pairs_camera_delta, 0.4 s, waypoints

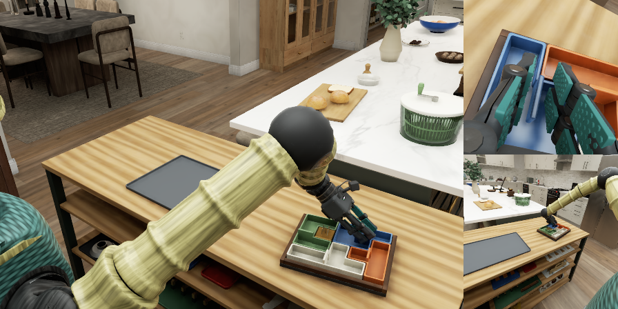R 384 222 1216, 71 71 2, -41 44 -80, 22. Camera 846, -2 -88 -47

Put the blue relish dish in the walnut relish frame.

position x=-2 y=-7 z=-3 rotation rx=-0.2 ry=+0.2 rz=-0.4 grip=+9
